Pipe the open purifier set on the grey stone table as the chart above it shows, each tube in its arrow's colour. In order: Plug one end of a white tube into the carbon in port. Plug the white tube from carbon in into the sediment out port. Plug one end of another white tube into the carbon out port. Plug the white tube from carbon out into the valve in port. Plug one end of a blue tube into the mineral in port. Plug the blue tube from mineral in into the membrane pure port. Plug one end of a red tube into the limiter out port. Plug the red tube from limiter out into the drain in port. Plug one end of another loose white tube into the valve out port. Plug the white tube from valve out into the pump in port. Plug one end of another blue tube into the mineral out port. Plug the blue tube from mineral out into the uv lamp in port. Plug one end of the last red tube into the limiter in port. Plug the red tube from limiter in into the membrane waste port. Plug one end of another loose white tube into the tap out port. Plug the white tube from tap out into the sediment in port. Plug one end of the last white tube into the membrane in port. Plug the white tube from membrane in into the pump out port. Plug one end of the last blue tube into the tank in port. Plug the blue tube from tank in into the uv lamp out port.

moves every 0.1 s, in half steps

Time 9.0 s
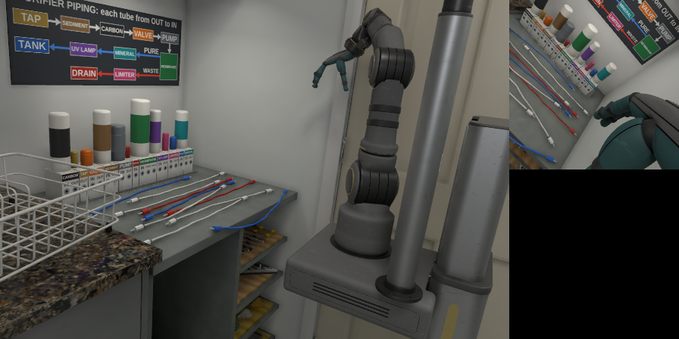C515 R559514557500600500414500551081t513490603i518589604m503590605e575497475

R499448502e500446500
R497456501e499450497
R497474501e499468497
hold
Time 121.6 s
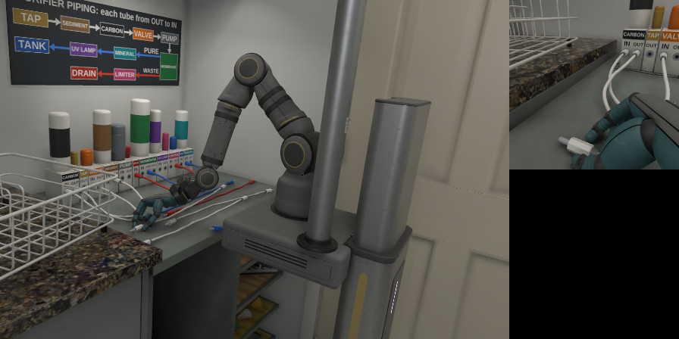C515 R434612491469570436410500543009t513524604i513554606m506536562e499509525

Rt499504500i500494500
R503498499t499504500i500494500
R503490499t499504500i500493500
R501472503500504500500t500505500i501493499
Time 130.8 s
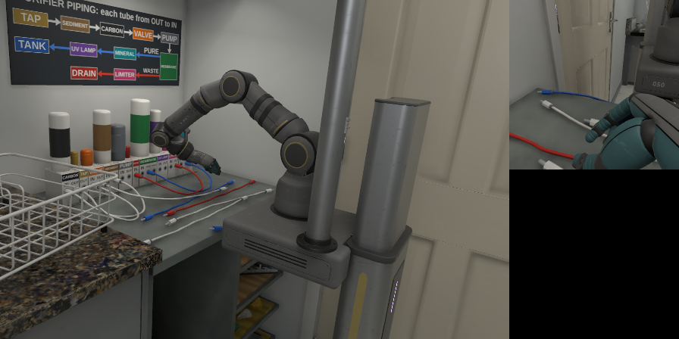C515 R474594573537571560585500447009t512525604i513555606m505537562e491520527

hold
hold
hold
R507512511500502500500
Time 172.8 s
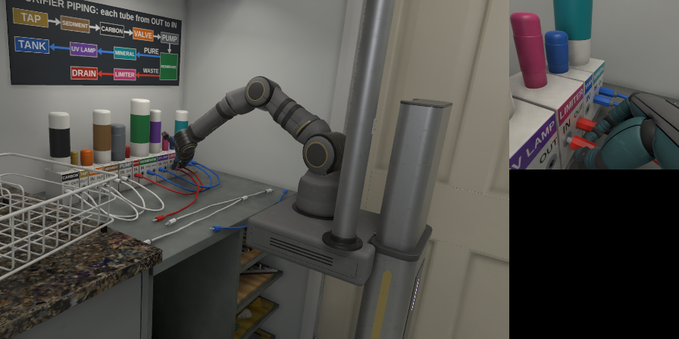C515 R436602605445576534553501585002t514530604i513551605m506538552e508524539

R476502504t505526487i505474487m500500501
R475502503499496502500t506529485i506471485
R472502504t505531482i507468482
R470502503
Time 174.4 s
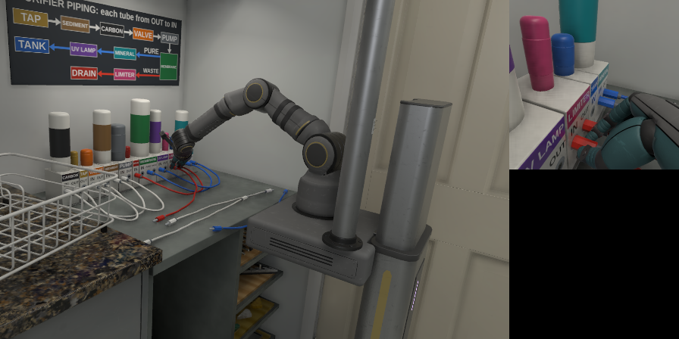C515 R434602606445576535553500585000t513533603i513552605m506538553e507525539

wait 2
R501504506t501516493i503483493
R502504504t501500500i500499500
Rt500499500i500501500
R502502504t500499500i500502500
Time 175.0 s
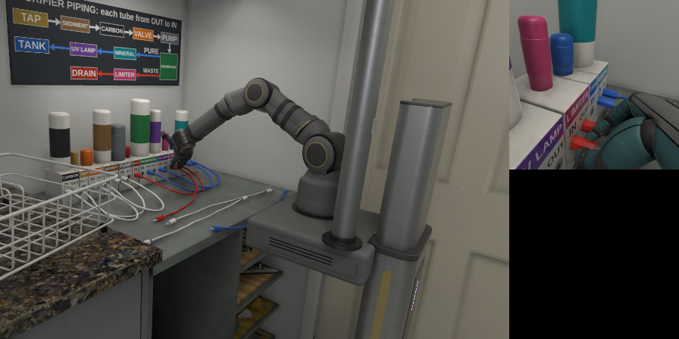C515 R434602606445576535553500585004t514529604i513553605m506538553e507524539

R503496502t500499500i500503500
R506488499
R513472487500496500500t500500499
R522456469501490503500i500502500
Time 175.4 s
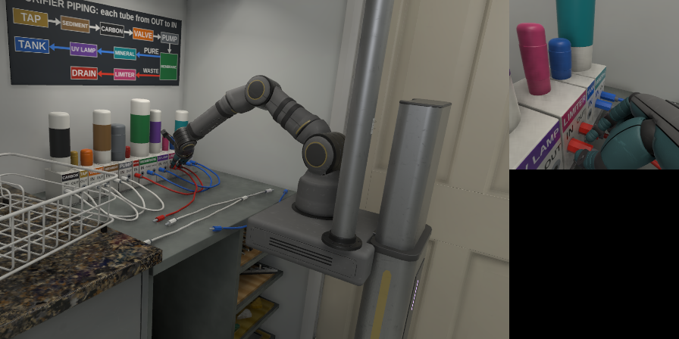C515 R436599605444576534552500585006t514529604i513555605m506538553e508522538

R528450440503478507500t500497500i500499500m500499503
R533454417505466510500t499496501m500499506
R533464396507450511500m500498506
R533474382509438512500m500499505
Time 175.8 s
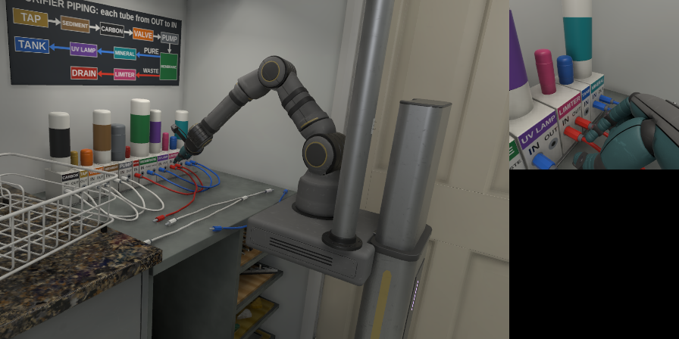C515 R440591590434571524532499595008t513526604i513555605m506537558e516508532

R530484375509430512500m500500504
R528492371510426511500m500500502
R525498372507426507500m500500502
R521500370507424504500
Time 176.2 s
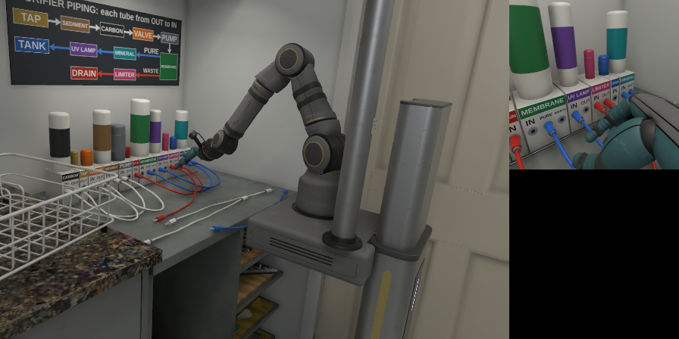C515 R445589567425567497490493599008t513525604i513554605m506536561e527499527

R519502371504424500500
R516502371504424498500
R514504375501424494500e538492507
R513508376498424492500
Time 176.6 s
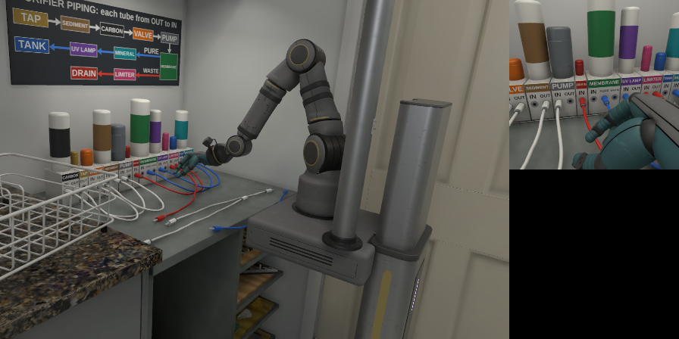C515 R448590543435569467448492585008t513525604i513554605m506536562e534496527

R509510386496428491500
R507512396495434490500
R505514416495446490500
R503516434495458492500
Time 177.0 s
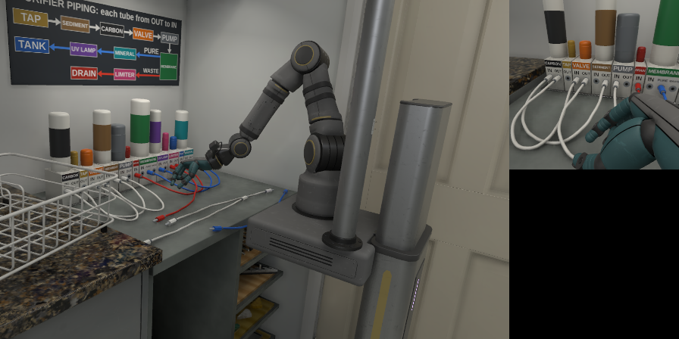C515 R451593525457571444420499560008t513525604i513554605m506536562e537497530

R500514458497474498500
R500514477498486499500
R499508490
hold
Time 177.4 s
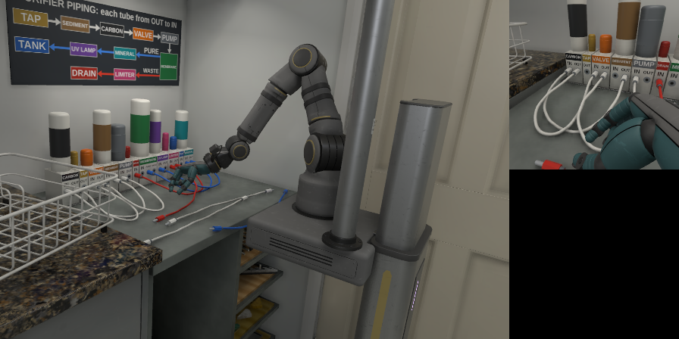C515 R451595520463571440415500553008t513525604i513554605m506536562e537499534

hold
R499500502
hold
R498502499t500497500i500502500
R493512493497498501500
R487528483t500498500
R477546472500494500500
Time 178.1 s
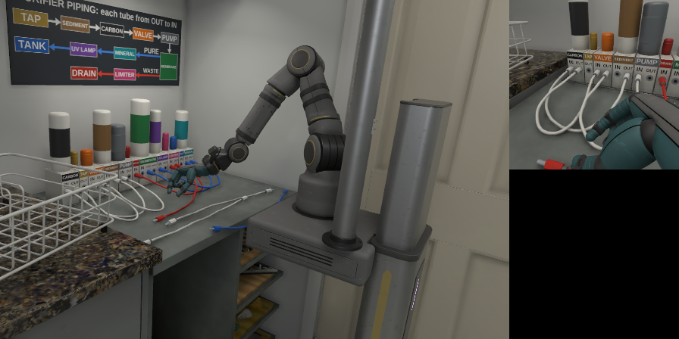C515 R450597519463570439415500552011t513523604i513556605m506536562e535501536

R473558464500494500500
R472562462500492500500
R476558466500494500500
R482546475
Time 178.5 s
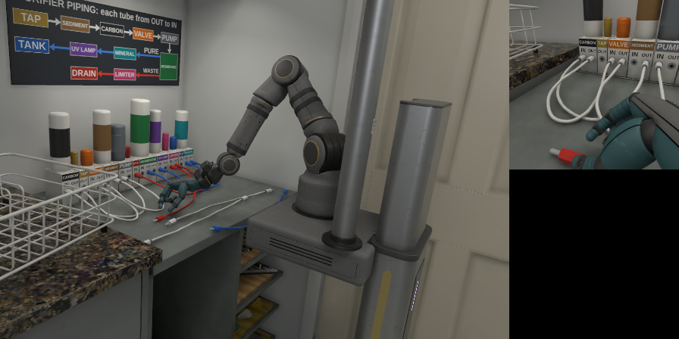C515 R446607513465570438413500549011t513523604i513556605m506536562e525509540

R489532484
R494522491
R499514494
R499508497
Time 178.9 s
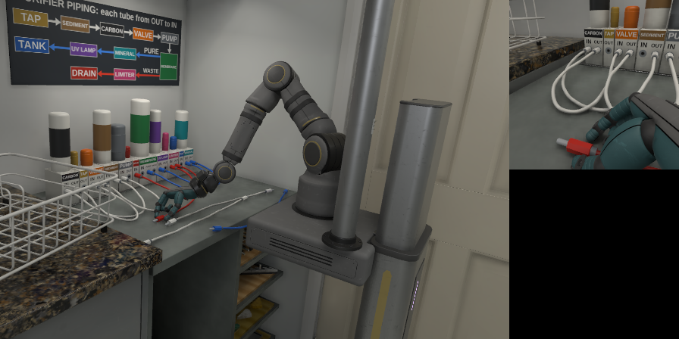C515 R444612510466570438412500548011t513523604i513556605m506536562e520513541

hold
hold
R498504499t499502500i499497500
R499504497t499505500i500495500
hold
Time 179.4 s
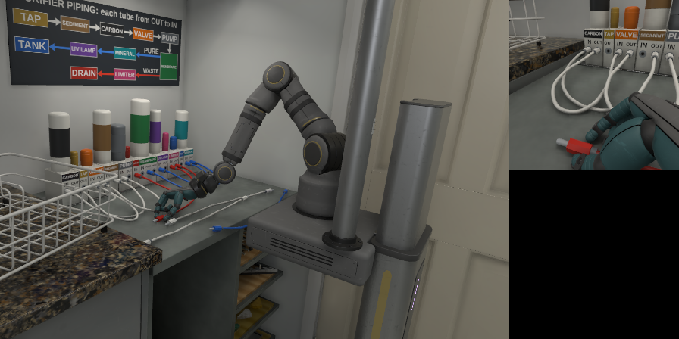C515 R444612510465570438413500549008t514525604i513555606m506536562e520513541

Ri500494500
R501498498t499504500i500493500
R502488501t499504500i500493500
R501468510500502500500t499502500i500492499
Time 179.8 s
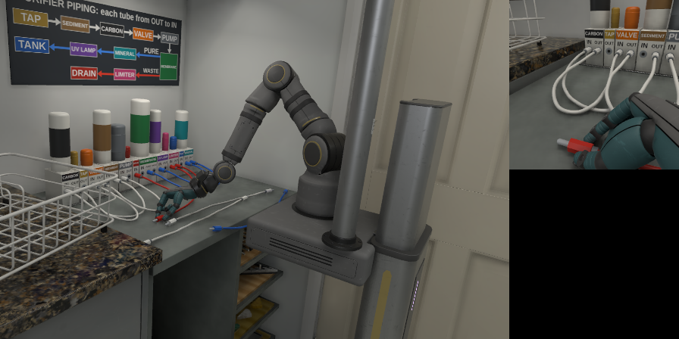C515 R444611510466570438413500548004t513527605i513551607m506536562e520512540

R499448525501510506500t501512496i502486495m500500499
R498436548504522517500t503521491i504479490m500500497
R498436572505536526500t502518493i503484493
R496444594504552535500t502520493i503482493m500500497
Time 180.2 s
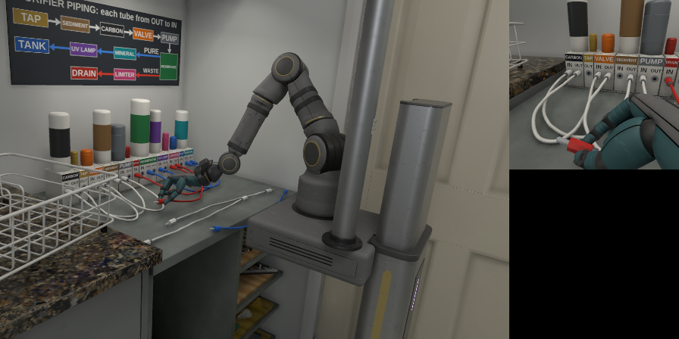C515 R443602517454568443419493558002t513528604i513549606m506536560e525506537

R494454609501562540500t503522492i504479491m500500497
R491464617495570539500t503525489i505475488
R491474621490572536500t504528487i506472485m500500497
R488480622480572528500t504531485i507469483
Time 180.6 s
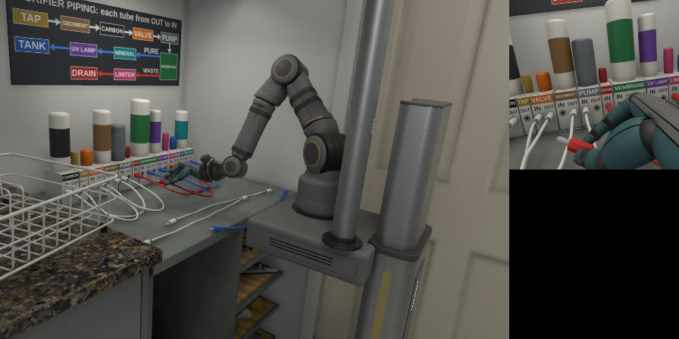C515 R441594537422553467450479584002t513529604i513549606m506536557e525507538

R486486623474572519500t504533482i507466480m500500497
R481490622470572507500t505535481i508465479
R478494623465572495500t505535480
R475500621462572481500m500501498
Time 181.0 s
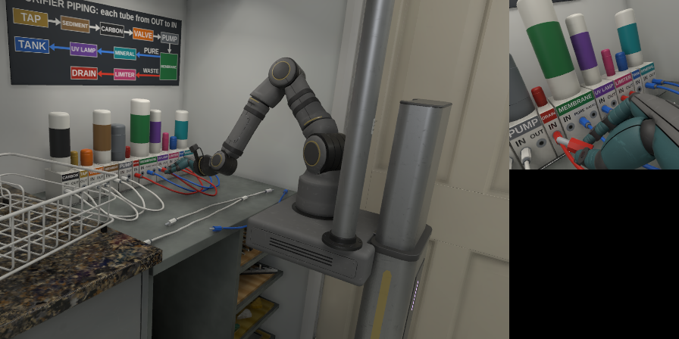C515 R437592562411545499496495600001t513529604i513549606m506537554e524510540

R472504619458574472500
R465512606461572464500
R462520589463566461500e445538494
R462532561469552462500
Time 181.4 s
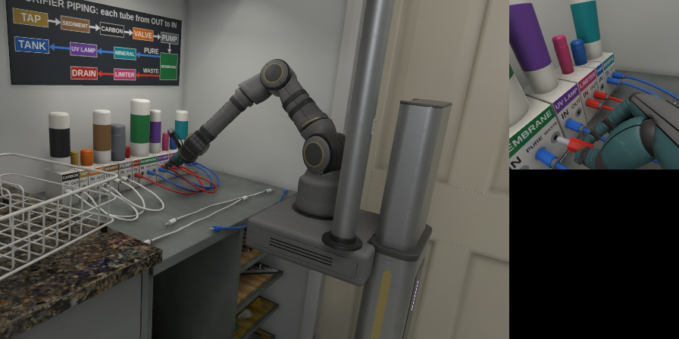C515 R433595581427565522538512592001t513530604i513549606m506538553e518511537

R467540538477540469500
R477536519487524480500
R486526508493512489500
R493512503498504496500
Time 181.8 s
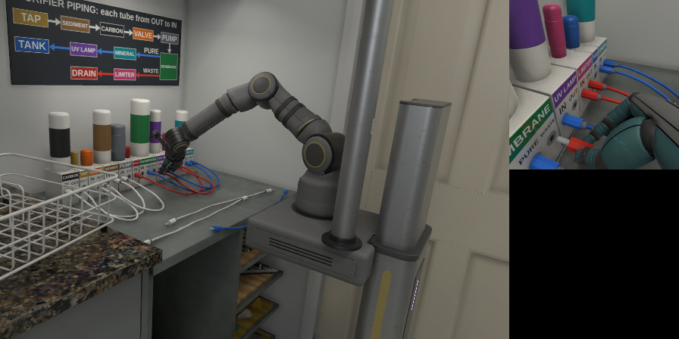C515 R429601585439575526553514584001t513530604i513549606m506538553e510521539

Rt503528486i506470484
Rt502521491i504477489m500501499
Rt502517494i504481492
hold
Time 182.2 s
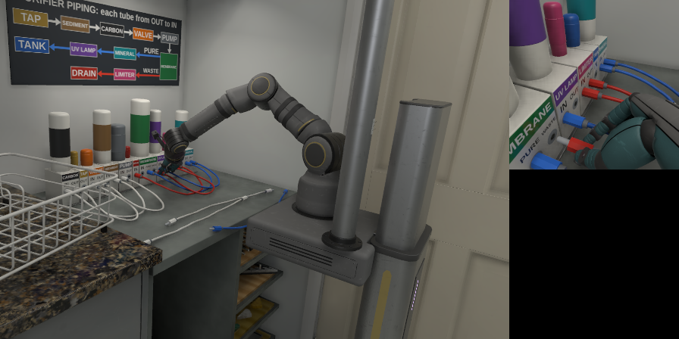C515 R429602585439575526553514584003t513528605i513549606m506538552e509522539

hold
hold
R499500502500502500500
R495500504500504500500t502519493i503482493m500499501
